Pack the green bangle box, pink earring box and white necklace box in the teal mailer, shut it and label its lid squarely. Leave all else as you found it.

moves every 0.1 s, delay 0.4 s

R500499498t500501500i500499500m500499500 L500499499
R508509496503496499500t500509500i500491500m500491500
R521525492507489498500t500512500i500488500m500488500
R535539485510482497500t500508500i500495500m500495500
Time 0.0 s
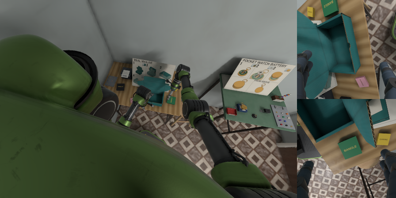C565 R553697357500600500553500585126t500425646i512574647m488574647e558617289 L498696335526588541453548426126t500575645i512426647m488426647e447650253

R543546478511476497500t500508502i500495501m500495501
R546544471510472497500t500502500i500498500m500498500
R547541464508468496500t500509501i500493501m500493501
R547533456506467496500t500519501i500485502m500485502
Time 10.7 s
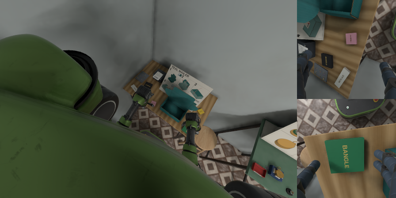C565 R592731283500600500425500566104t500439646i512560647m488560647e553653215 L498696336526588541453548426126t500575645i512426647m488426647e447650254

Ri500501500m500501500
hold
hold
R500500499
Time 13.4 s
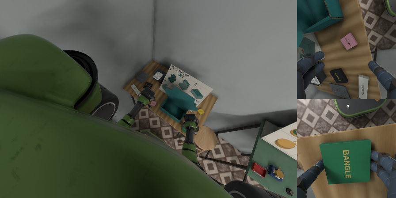C565 R592738283500600500425500566080t500452646i512549647m488549647e554653216 L502708341530590532416541465083t500551646i512451647m488451647e449651259

R488445518503498500500 Lt500493499i500506499m500506499
R479454532505496500500 Lt500497500i500503500m500503500
R471466545506495500500 Lt500492498i500506499m500506499
R465477551507494499500 Lt500484496i500512498m500512498
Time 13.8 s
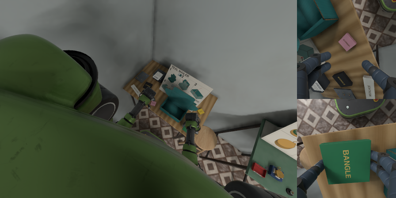C565 R591729283500600501425500566079t500453645i512549647m488549647e553653214 L502710342530591529411537473056t500537646i512464647m488464647e450652261

R462485554507494499500 Lt500496500i500503500m500503500
R460491555507494499500 Lt500505502i500497501m500497501
R458493555504497499500 Lt500509502
R460494553501499498500
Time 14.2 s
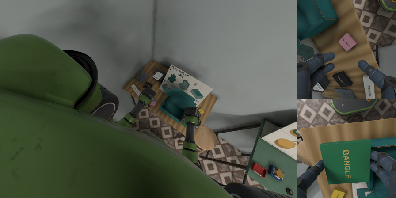C565 R583713296501600507421496562079t500453645i512549647m488549647e554653218 L502710342529591529411537473036t500526644i512473646m488473646e450652261

R473501548497503498500
R488508540495506498500
R499510526495506499500
hold
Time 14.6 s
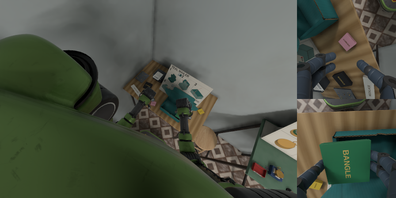C565 R572711312502599512419495558079t500453645i512549647m488549647e554652227 L502710342529591529411537473042t500530646i512471647m488471647e450652261

R501501502
hold
L500499498
hold
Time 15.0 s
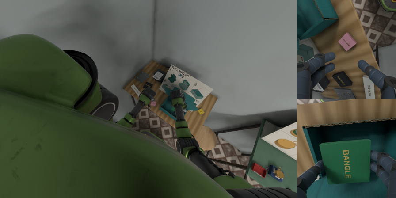C565 R567713325505600507422500562079t500453645i512549647m488549647e553648245 L502710342529591529411537473043t500531645i512470647m488470647e450652261

hold
hold
R501500500
hold
